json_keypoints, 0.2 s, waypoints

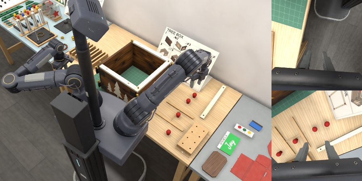R 513 -325 191, -1 -1 -100, 88 -48 0, 46. L 152 425 163, 0 0 -100, -100 -8 0, 30. Base. Camera -523 -569 1313, 54 35 -77, 56 -83 1
{"right": {"points": [513.3, -324.2, 311.2, 483.7, -309.2, 191.3, 541.3, -341.0, 191.1]}, "left": {"points": [152.5, 425.7, 283.4, 127.7, 423.5, 163.4, 177.2, 427.4, 163.4]}, "base": [0.0, 0.0, 0.000]}

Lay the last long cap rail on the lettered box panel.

{"right": {"points": [516.7, -352.8, 293.6, 491.8, -330.7, 173.7, 539.3, -376.3, 173.5]}, "left": {"points": [152.2, 425.6, 283.4, 127.5, 423.4, 163.4, 177.0, 427.4, 163.4]}, "base": [0.1, 0.0, 0.000]}
